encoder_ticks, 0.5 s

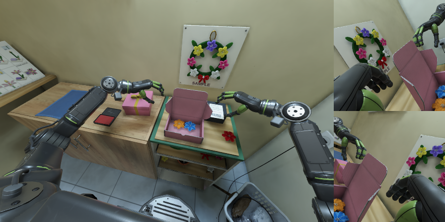R joints 36 41 -18 99 95 -59 -28, 530 -152 985, 19 57 -80, 53 63 57, 61, tips 15 8 125, 21 82 126, 4 84 126, -13 85 122, -27 79 109. L joints 43 51 -30 96 107 -51 -35, 536 172 985, 20 -55 -81, -51 64 -57, 52, tips 15 -14 124, 21 -80 125, 4 -84 125, -12 -84 121, -28 -79 109. Torso joints 375. Base. Camera 102 18 1346, 69 16 -71, 22 -97 0
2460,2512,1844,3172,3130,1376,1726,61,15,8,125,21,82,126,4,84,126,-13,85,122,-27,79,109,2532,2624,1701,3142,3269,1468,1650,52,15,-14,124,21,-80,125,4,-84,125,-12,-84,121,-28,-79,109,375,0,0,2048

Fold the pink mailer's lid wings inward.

2488,2504,1813,3119,3124,1358,1945,39,15,19,125,21,73,126,4,72,126,-13,73,121,-27,75,109,2573,2614,1649,3099,3249,1452,1880,37,15,-25,123,21,-69,125,4,-75,124,-12,-74,122,-28,-76,109,375,0,0,2048
